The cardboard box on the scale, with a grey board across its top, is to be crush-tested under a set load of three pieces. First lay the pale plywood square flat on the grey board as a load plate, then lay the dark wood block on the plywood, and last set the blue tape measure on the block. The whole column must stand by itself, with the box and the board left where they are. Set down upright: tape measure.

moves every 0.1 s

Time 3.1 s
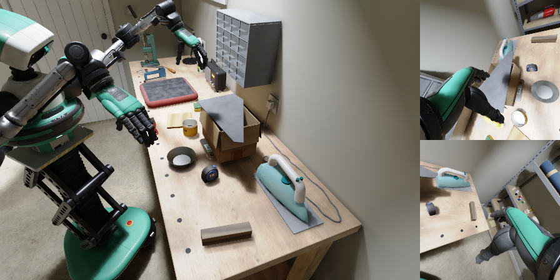C538 R449591377501600500590499457096t515488623i521606624m504606625r487607622l472604602e368585341 L478584488499600500409499542096t515512623i521394624m504394625r487393622l472396602e398571549

hold
R496500495500501500500 L496503503
R490500488500502500500 L491507507
R482500478500504500500e480497482 L484513514501501501500
R475501469500505500500e472495475 L476520520501502502500
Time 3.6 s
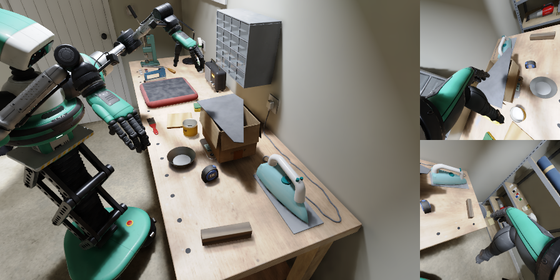C538 R444591370501600500589499454096t515488623i521606624m504606625r487607622l472604602e364585337 L473588492498600501410498543096t515512623i521394624m504394625r487393622l472396602e398578552

R469501462500507500500e467501475 L470525524501502503500e501535507
R467502459500507501500 L467529527502502504500
R466500457500507500500 L461533532503503503500e415457522
R465503455500508501500 L452546544501501505500e401466522
R464501456500508500500 L446551555498499506500
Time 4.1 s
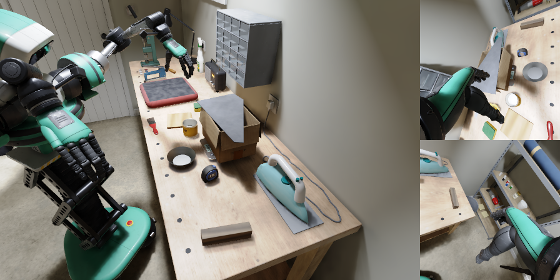C538 R427592347501600500581499442096t515488623i521606624m504606625r487607622l472604602e345588325 L459599501496600508413492548096t515512623i521394624m504394625r487393622l472396602e382577559

R465500459500507500500 L446551555497499506500
R466500460500507501500 L453544545498500505500
R467501459500508501500 L463534534501502504500
R471503459500507501500 L468530529503502504500
R476503464500506501500 L467530528503502504500
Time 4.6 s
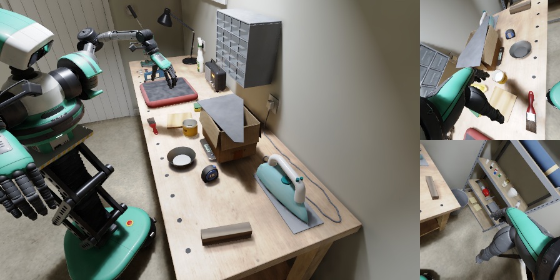C538 R409593326501600500573500432096t515488623i521606624m504606625r487607622l472604602e324591319 L437620522489599507414487550096t515512623i521394624m504394625r487393622l472396602e345578560

R481501474499504500500 L466530529502502504500
R486499485499503500500 L465530531502503503500
R493499493 L465531531502503503500e469552494
L466531530502502503500
R501500500 L468530530502502503500
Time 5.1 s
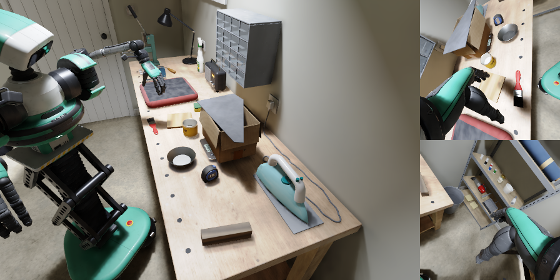C538 R404593319501600499571499429096t515488623i521606624m504606625r487607622l472604602e318592318 L419635537485598510417483553096t515512623i521394624m504394625r487393622l472396602e328601556

Re499499500 L464533534503502504500e518635463
L457537538503502505500e506600453
R500496499 L450539541503502503500e507583438
L447548540503501499500
L441560543503501497500
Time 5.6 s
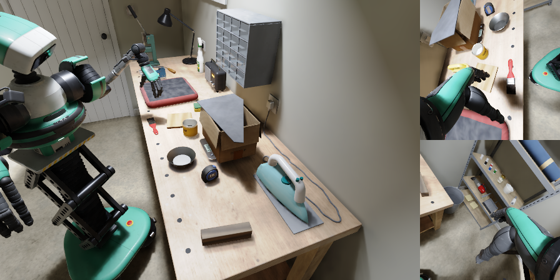C538 R405593319500600499571499429096t515488623i521606624m504606625r487607622l472604602e318592318 L413640544476596513421473556096t515512623i521394624m504394625r487393622l472396602e343639550

L437575547503501497500
L435590550
L435605551
L434619551
L433630550
L433639550e533156484
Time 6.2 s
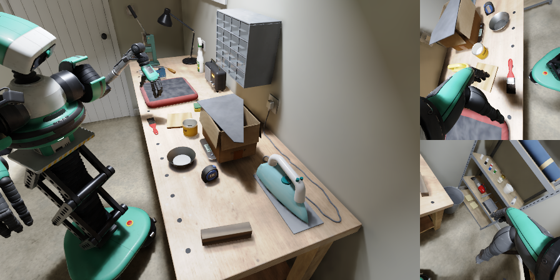C538 R405593319500600499571499429096t515488623i521606624m504606625r487607622l472604602e318592318 L413640544476596513421473555096t515512623i521394624m504394625r487393622l472396602e343639550

L433642550e531158485
Le531158485
L434643550e530158485
Le530158485
Le530158485
Le530158485
Le530158485
L500500500500500500500
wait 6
L500499501501500500500
L499497503502500500500
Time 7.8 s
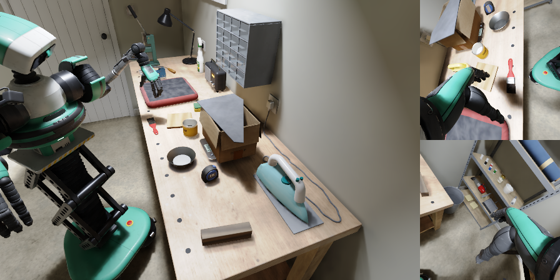C538 R405593319500600499571499429096t515488623i521606624m504606625r487607622l472604602e318592318 L413640545476596514421472555096t515512623i521394624m504394625r487393622l472396602e343639550

L499495504503500500500e498493504
L499494506504501501500e497489506
L499493507505501501500e498488506
L498491508506501501500e498485507
L499489509507501501500e498484508
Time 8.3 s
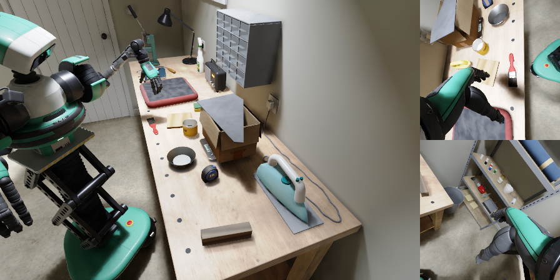C538 R405593319500600499571499429096t515488623i521606624m504606625r487607622l472604602e318592318 L412636549475594523422466553096t515512623i521394624m504394625r487393622l472396602e342633553

L499487510509502501500e500480509
L500484510510502502500e500477510
L501483510510503502500e501476510
L502481509511504502500e501474510
L504480508512505502500e505474509
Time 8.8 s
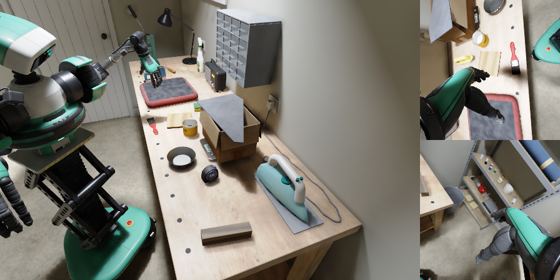C538 R405594319500600499571499429096t515488623i521606624m504606625r487607622l472604602e318592318 L413627554474587542427454550096t515512623i521394624m504394625r487393622l472396602e342621558

L506478506512505502500e507470509
L507477504513506502500e507468509
L509478501513508503500e509470508
Re500499500 L513476498513509503500e513468507
L515478496513510504500e516464505
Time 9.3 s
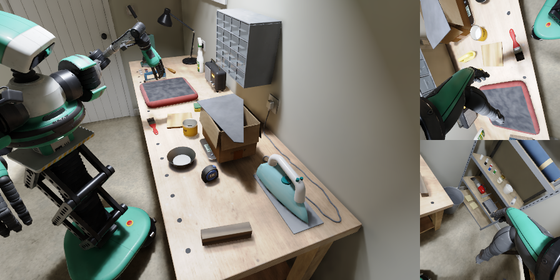C538 R405593319500600499571499429096t515488623i521606624m504606625r487607622l472604602e317591318 L418614556477573564436439547096t515512623i521394624m504394625r487393622l472396602e347605562

L517481492513511504500e518470504
L520481488513512504500e523469502
L521484485512513504500e526471500
L522487482511514505500e527473499
L523491478510515506500e530476497
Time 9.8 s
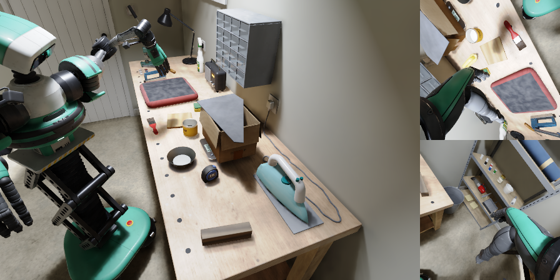C538 R405593319500600499571499429096t515488623i521606624m504606625r487607622l472604602e318592318 L430605549489556582453424545096t515512623i521394624m504394625r487393622l472396602e359589563

L524496475509516506500e531480496
L525501473507516507500e533485495
L524505471505516507500e534489494
L522511470504517508500e535494492
L520515469503517508500e534499492
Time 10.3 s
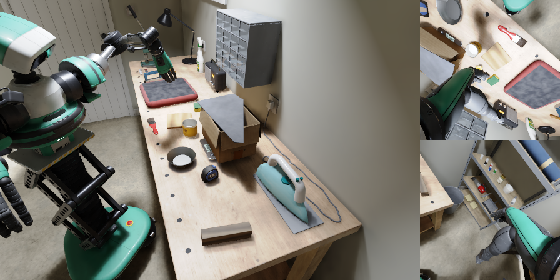C538 R405593319500600499571499429096t515488623i521606624m504606625r487607622l472604602e318592318 L443608534509546588478414547096t515512623i521394624m504394625r487393622l472396602e378581560

L518519469501516509500e533503492
L515522470500516510500e531508492
L512527471498515510500e528512492
L508530473497514510500e525516492
L505531475495512511500e522520493
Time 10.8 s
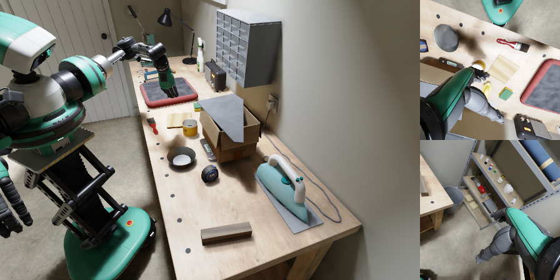C538 R405593319500600499571499429096t515488623i521606624m504606625r487607622l472604602e318592318 L450620520522550583505414551096t515512623i521394624m504394625r487393622l472396602e394587556

L502533478494511511500e518523494
L500534482493509511500e513526496
L497535485493508511500e510527497
L494535488492506511500e504530498
L492534491491504510500e500533499
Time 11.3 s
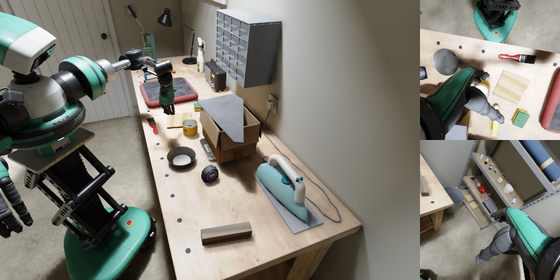C538 R405593319500600499571499429096t515488623i521606624m504606625r487607622l472604602e318592318 L449640510522566571532426559096t515512623i521394624m504394625r487393622l472396602e401601554

L490532494489501509500e493535501
L487530496486498508500e486540502
L487524498483493505500e479543502
L488517502482488502500e472543502
L490511508482484500500e466540501
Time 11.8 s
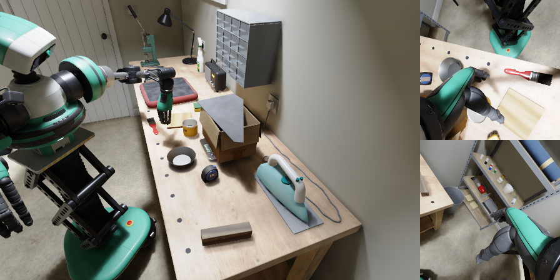C538 R405593319500600499571499429096t515488623i521606624m504606625r487607622l472604602e318592318 L442654508508586550530450581096t515512623i521394624m504394625r487393622l472396602e392622555

L490506514483482498500e462536499
L489504520485480498500e460532498
L487503525487478498500e459528496
L484502529489477498500e458524494
L482502533492477498500e457519493
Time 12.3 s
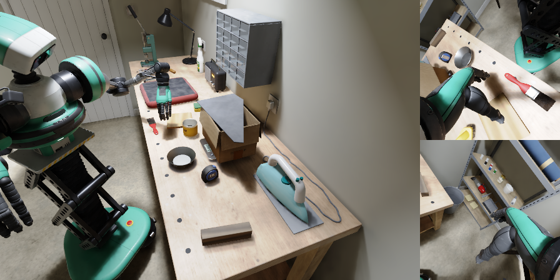C538 R405593319500600499571499429096t515488623i521606624m504606625r487607622l472604602e318592318 L434657520497596527492472596096t515512623i521394624m504394625r487393622l472396602e370639553

L479503535494477499500e458514492
L476503536495477500500e458510490
L473502536497478500500e459507489
L471501535498479500500e461504489
L470500534499480501500e464502489
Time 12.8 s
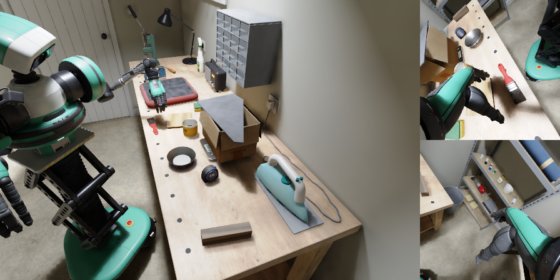C538 R404594319500600499571499429096t515488623i521606624m504606625r487607622l472604602e318592318 L420658538489598517453480586096t515512623i521394624m504394625r487393622l472396602e347645547

L470499531500481501500e467500489
L471498529502483501500e469498489
L471498526502485501500e472497489
L472497523502486501500e475495489
L474497519502487501500e478495490
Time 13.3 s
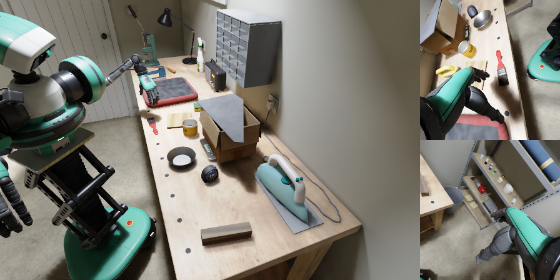C538 R405593319500600499571499429096t515488623i521606624m504606625r487607622l472604602e318592318 L404657552483597515430478568096t515512623i521394624m504394625r487393622l472396602e331644541

L477496516502489501500e482495491
L480496514502491502500e485496493
L484496511502493501500e488496494
L488498508502494501500
L492498505501496501500
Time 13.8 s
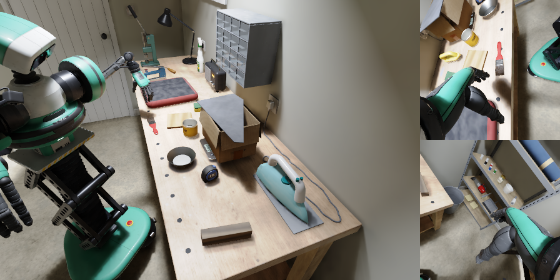C538 R404593319500600499571499429096t515488623i521606624m504606625r487607622l472604602e318592318 L395655558479597515421474556096t515512623i521394624m504394625r487393622l472396602e323642537

L495499503
hold
L500500500
hold
hold
L500508499
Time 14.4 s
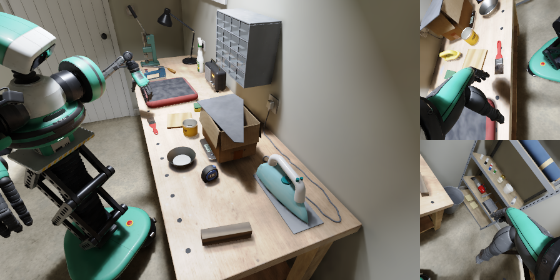C538 R405593319500600499571499429096t515488623i521606624m504606625r487607622l472604602e318592318 L394655559479597515421474556096t515512623i521394624m504394625r487393622l472396602e323642536

L500518499
L500527499
L500532498
L500533498
L500531498
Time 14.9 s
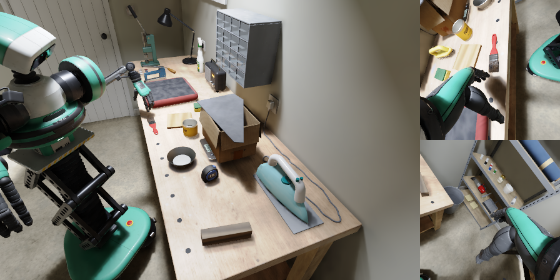C538 R405593319500600499571499429096t515488623i521606624m504606625r487607622l472604602e318592318 L394671558478597515421474556096t515512623i521394624m504394625r487393622l472396602e320645530

L500524499
L500517499
L500509499
hold
hold
hold
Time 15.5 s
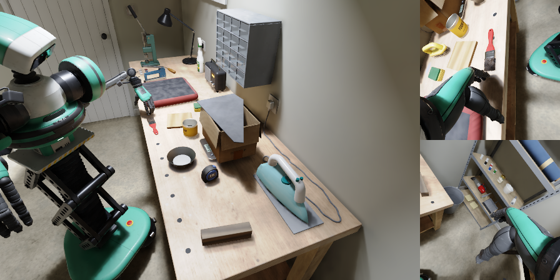C538 R405593319500600499571499429096t515488623i521606624m504606625r487607622l472604602e318592318 L394677558479597515421474556096t515512623i521394624m504394625r487393622l472396602e319647527

L500500500500499500500
L500503501
L500505500
L500505500
L500505500
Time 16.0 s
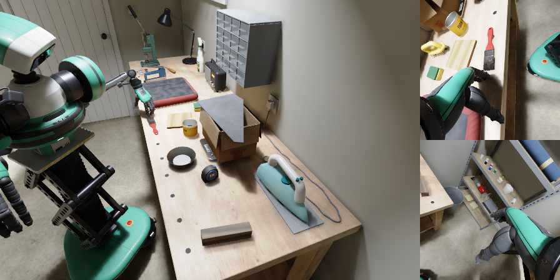C538 R405593319500600499571499429096t515488623i521606624m504606625r487607622l472604602e318592318 L394679558479597514421474555096t515512623i521394624m504394625r487393622l472396602e319648526

L500505500
L500505500
L500505500
L500505500
L500499500
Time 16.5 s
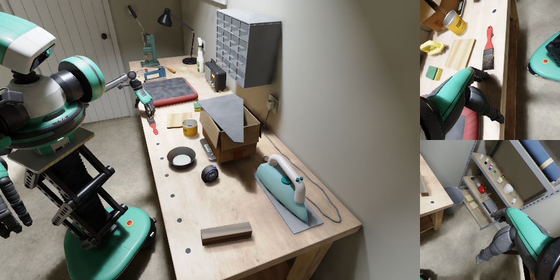C538 R404593319500600499571499429096t515488623i521606624m504606625r487607622l472604602e318592318 L394681557479597514420475555096t515512623i521394624m504395625r487393622l472396602e319648525

hold
L500500501
hold
hold
hold
L502500494
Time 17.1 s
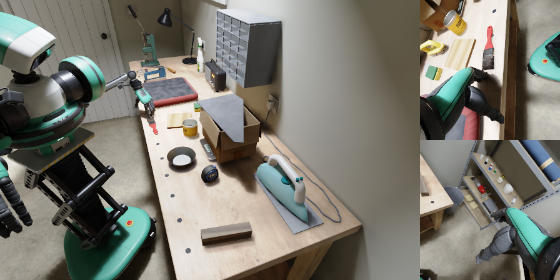C538 R404593319500600499571499429096t515488623i521606624m504606625r487607622l472604602e318592318 L394681557479597514421474555096t515512623i521394624m504394625r487393622l472396602e319648525

L505499488
L507499485
L507499484501501500500
L507499484
L506498485
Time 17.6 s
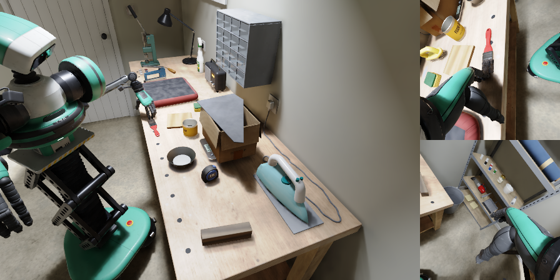C538 R405593319500600499571499429096t515488623i521606624m504606625r487607622l472604602e318592318 L398680549479596516421474555096t515512623i521394624m504394625r487393622l472396602e319649524

L505495488
L503490493
L501481498
L499474502
L498475504
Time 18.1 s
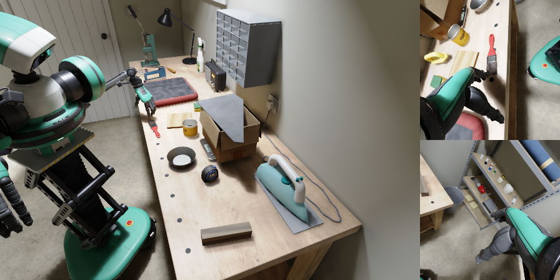C538 R405593319500600499571499429096t515488623i521606624m504606625r487607622l472604602e318592318 L399673547479596516421474556096t515512623i521394624m504394625r487393622l472396602e320648526

L499481503
L500490502
L500496501
hold
hold
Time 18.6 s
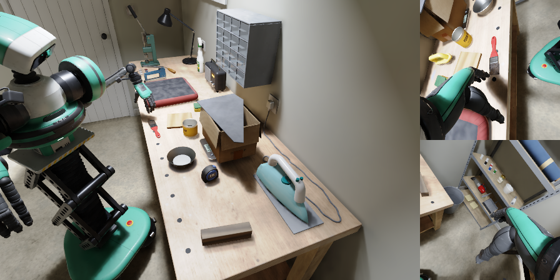C538 R405593319500600499571499429096t515488623i521606624m504606625r487607622l472604602e318592318 L398667548479596516421474556096t515512623i521394624m504394625r487393622l472396602e321647529

L505499498499497499500
L512497496498493498500e503498505
L520494494497489497500e503494510
L525492492497485496500e508499509
L528492491497483495500
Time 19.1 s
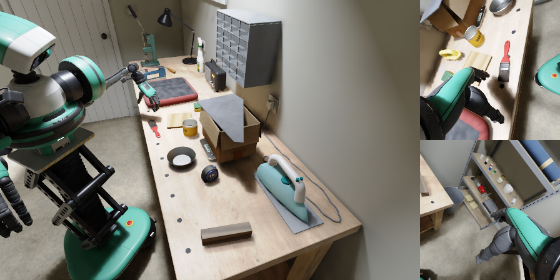C538 R404593319500600499571499429096t515488623i521606624m504606625r487607622l472604602e318592318 L408665545481598508411480541096t515512623i521394624m504394625r487393622l472396602e324646532

L530491490496483495500
L531490490496482495500
L531491490496482495500
L530493490496482495500
L530495490496482495500
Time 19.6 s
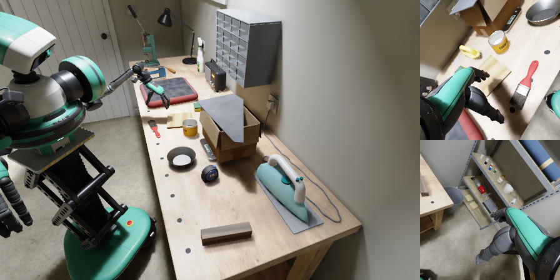C538 R405593319500600499571499429096t515488623i521606624m504606625r487607622l472604602e318592318 L423661540488599497402489513096t515512623i521394624m504394625r487393622l472396602e333651535

L534496488496482494500
L539499486496483494500
L543502485497483495500
L545505485497482495500
L545507484496482495500
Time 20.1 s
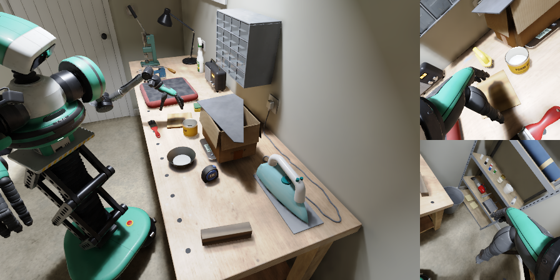C538 R405593319500600499571499429096t515488623i521606624m504606625r487607622l472604602e318592318 L447662532501599487402498478096t515512623i521394624m504394625r487393622l472396602e348655537

L544507484496482495500
L540507486497484495500
L534506488497486495500
L525504491498490497500
L516503494499493498500
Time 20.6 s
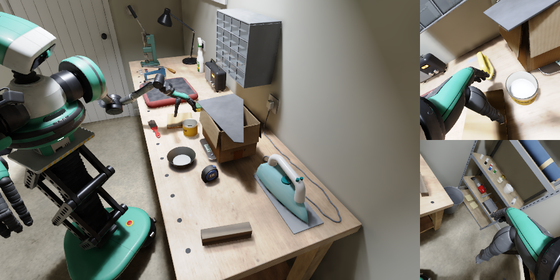C538 R405593319500600499571499429096t515488623i521606624m504606625r487607622l472604602e318592318 L465665525511598484411502455096t515512623i521394624m504394625r487393622l472396602e363658536

L508502497
hold
hold
hold
L500509499
L500519498
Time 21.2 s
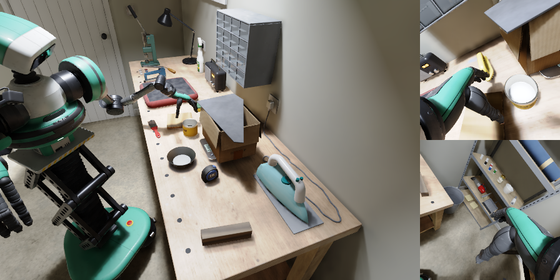C538 R405593319500600499571499429096t515488623i521606624m504606625r487607622l472604602e318592318 L466667524512598484412503453096t515512623i521394624m504394625r487393622l472396602e364659535

L500526498
L500528498
L500525498
L500521499e492501497
L501518500e494500499
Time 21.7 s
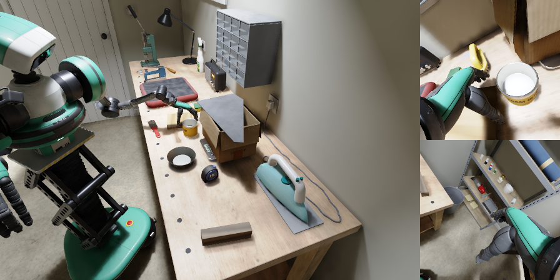C538 R405593319500600499571499429096t515488623i521606624m504606625r487607622l472604602e318592318 L466680524512598484412503453096t515512623i521394624m504394625r487393622l472396602e359661532

L500516500
L499509500
hold
hold
hold
hold
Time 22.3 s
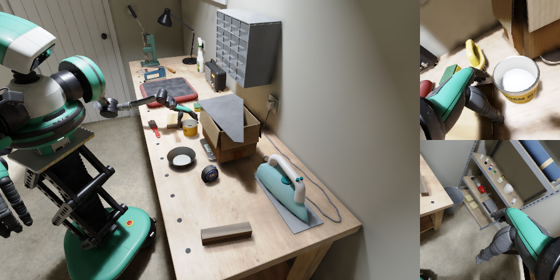C538 R405593319500600499571499429096t515488623i521606624m504606625r487607622l472604602e318592318 L466684524512598484412503453096t515512623i521394624m504394625r487393622l472396602e357661532

L495500505
L490500510500499500500
L486500515500497500500
L485499519500494500500
L485500522500493500500
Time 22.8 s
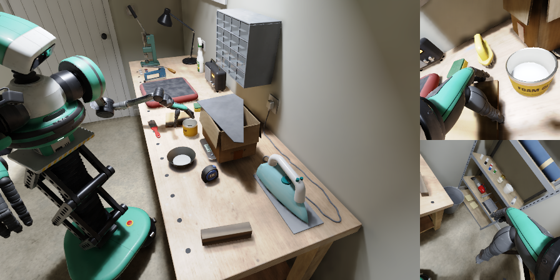C538 R405593319500600499571499429096t515488623i521606624m504606625r487607622l472604602e318592318 L460684531513598485415503448096t516512623i521394624m504394625r488393621l472396602e352661531

L486500522500493500500
L486500522500493500500
L486500523500493500500
L487500524500494500500
L488500525500494500500
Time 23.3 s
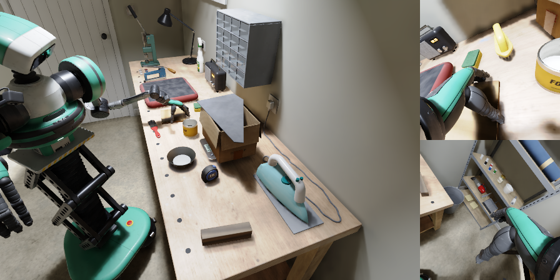C538 R405593319500600499571499429096t515488623i521606624m504606625r487607622l472604602e318592318 L453684543515598486422503438096t516513623i521394624m504394625r488393621l472396602e345660529

L489500526500494500500t499499500r500501500
L490500525500495500500
L491500522500496500500t498499500
L492500519
L493500517
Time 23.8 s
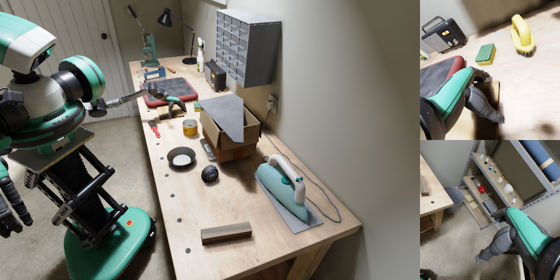C538 R405593319500600499571499429096t515488623i521606624m504606625r487607622l472604602e318592318 L448684555516598487426503433096t515512623i521394624m504394625r488393621l472396602e341659529

L494500515e495494506
L496499510
hold
Lt495499500
L500500501t494499500
hold
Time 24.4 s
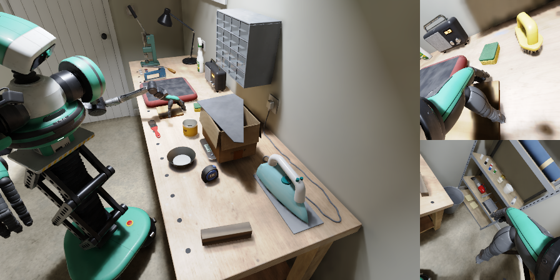C538 R405593319500600499571499429096t515488623i521606624m504606625r487607622l472604602e318592318 L447684558516598487427503432096t518512623i521394624m504394625r488393621l472396602e340657531

L498500503t493499499
L497500506
L496500508
L497500507t492497500
Lt494496501
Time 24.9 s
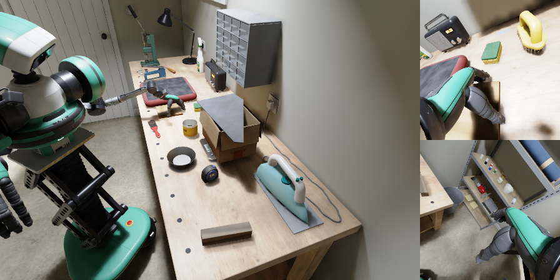C538 R405593319500600499571499429096t515488623i521606624m504606625r487607622l472604602e318592318 L446684560517598487427503432096t517514622i521394624m504394625r488393621l472396602e339657531

L500499502t494495501
L502499499500500502500t492494501
L504498497499501503500t493493501
L505496498497502506500
L505494500495502509500
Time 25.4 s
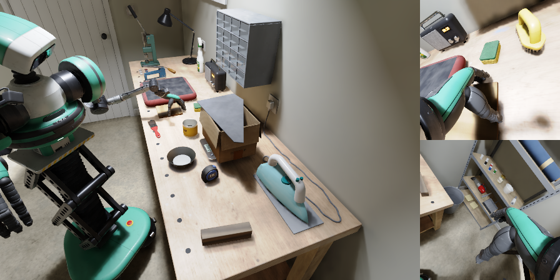C538 R405593319500600499571499429096t515488623i521606624m504606625r487607622l472604602e318592318 L447683559512598485426499432096t512509623i521394624m504394625r488393621l472396602e342656534

L504493501493502513500
L503492502493504515500t502502500
L499493507497508513500t505504500
L494495512502512509500t505505500
L490498515505515506500
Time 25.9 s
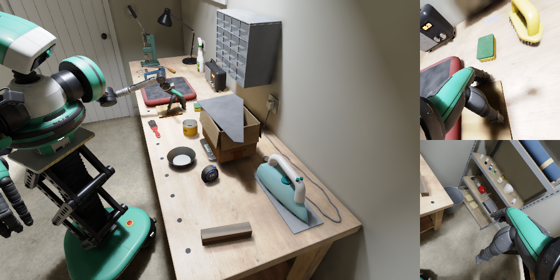C538 R405593319500600499571499429096t515488623i521606624m504606625r487607622l472604602e318592318 L446680563486597480420477444096t514512623i521394624m504394625r488393621l472396602e352650544

L488499515505516505500t502501500
L486500513505514504500t501500500
L485500508504511503500
L479500500502506502500
L474500493501502501500
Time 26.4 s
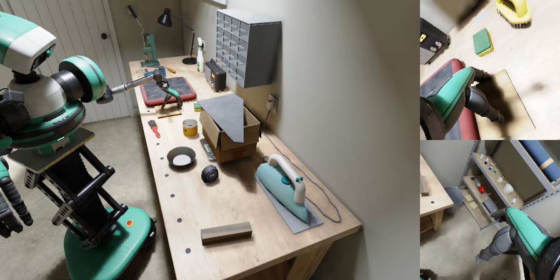C538 R405593319500600499571499429096t515488623i521606624m504606625r487607622l472604602e318592318 L436680567478597490412476459096t515512623i521394624m504392625r488393621l472396602e347647545

L470501490
L470500489
L470500489m500502500
L470500489499501501500
L471500489
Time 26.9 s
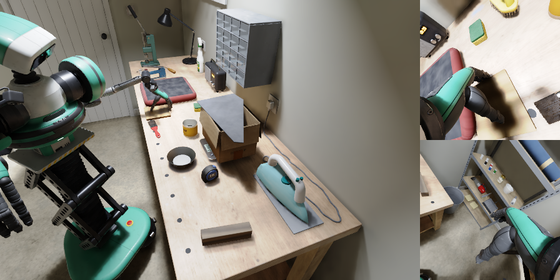C538 R405593319500600499571499429096t515488623i521606624m504606625r487607622l472604602e318592318 L420680561478597490412476459096t515512623i521394624m504393625r488393621l472396602e332648538

L471500489m500502501
L471501489500500500500
L472500490
L476500492
L483500494
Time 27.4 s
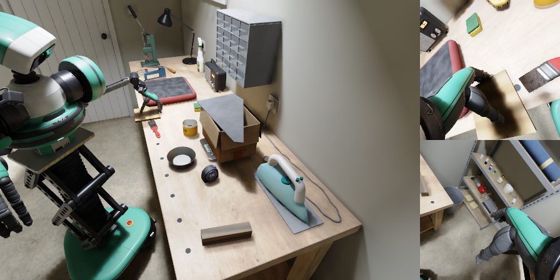C538 R404593319500600499571499429096t515488623i521606624m504606625r487607622l472604602e318592318 L407680556478597490412476460096t515512623i521394624m504394626r488393621l472396602e319646527

L491500497
L497500499
hold
Lm499501500
hold
L501498500t500492502i500503501m500502500r500503500l500502501
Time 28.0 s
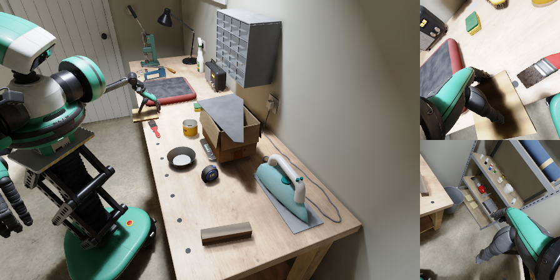C538 R405593319500600499571499429096t515488623i521606624m504606625r487607622l472604602e318592318 L405680555478597490412476460096t515512623i521394624m503395626r488393621l472396602e317646525

L503489501t500487501i500508501m500507499r500509500l500506503e502495509
L505479504500500499500t500484501i500511501m501511500r500513500l500508504
L509476511503500495500t500488500i500513500m500511500r500512500
L513478517505499489500t500489500i500511500m500512500r500512500l500504502
L515482522507497485500t500494500i500512500m500512500r500512500l501507503
